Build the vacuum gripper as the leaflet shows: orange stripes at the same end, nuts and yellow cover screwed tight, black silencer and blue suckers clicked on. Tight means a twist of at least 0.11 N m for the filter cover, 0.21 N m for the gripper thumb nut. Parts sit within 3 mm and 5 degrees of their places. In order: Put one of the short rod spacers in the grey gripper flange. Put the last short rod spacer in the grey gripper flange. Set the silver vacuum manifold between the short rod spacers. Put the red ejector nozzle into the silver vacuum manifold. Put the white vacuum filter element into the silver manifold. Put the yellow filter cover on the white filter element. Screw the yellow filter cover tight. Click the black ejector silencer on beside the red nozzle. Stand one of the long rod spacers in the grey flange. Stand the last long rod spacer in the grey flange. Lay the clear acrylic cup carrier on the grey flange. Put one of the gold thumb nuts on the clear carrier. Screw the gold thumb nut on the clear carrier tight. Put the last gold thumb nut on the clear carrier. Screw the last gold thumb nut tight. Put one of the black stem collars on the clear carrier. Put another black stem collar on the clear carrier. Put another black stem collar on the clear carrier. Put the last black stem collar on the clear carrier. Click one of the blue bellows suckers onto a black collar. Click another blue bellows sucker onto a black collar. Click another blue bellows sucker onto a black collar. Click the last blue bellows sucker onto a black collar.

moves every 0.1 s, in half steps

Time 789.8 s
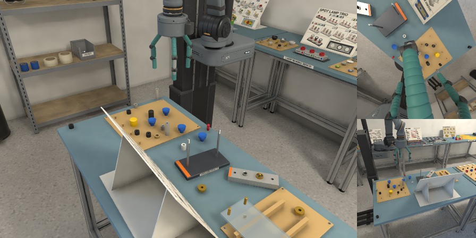C532 R496597488500600500419500442128e531498527

hold
B501500498
B502500493
B504500487
B507500480
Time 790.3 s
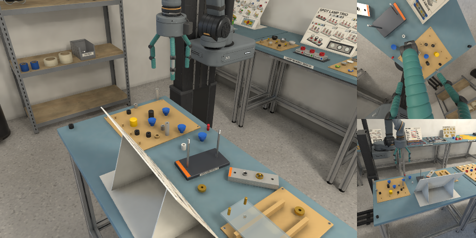C532 R495597488500600500418500443128e531498527

B510500473
B512500467
B515501461
B517502455
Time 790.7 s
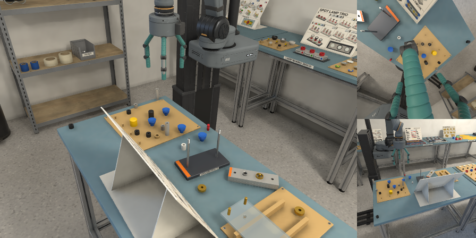C532 R489597488500600500413500450128e528498524

B520502449
B522503444
B525504440
B527506435
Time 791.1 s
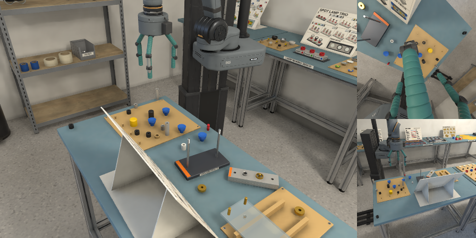C532 R479597491500600500406500467128e524498519

B529509431
B531510427
B532512424
B533516421
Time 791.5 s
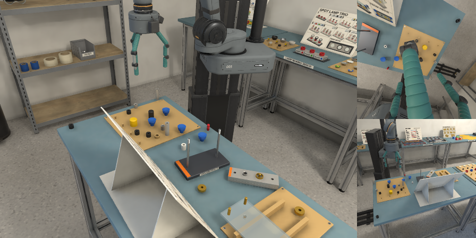C532 R472597496500600500401500486128e521498514

B533518419
B533520418
B532523417
B532526416
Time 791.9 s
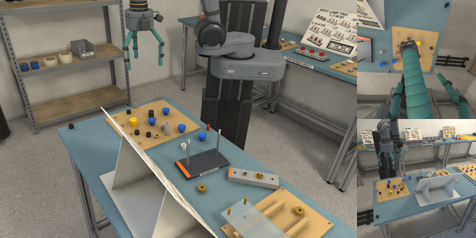C532 R467597505500600500401500510128e520498511

B530528416
B527529417
B525529418
B522530419
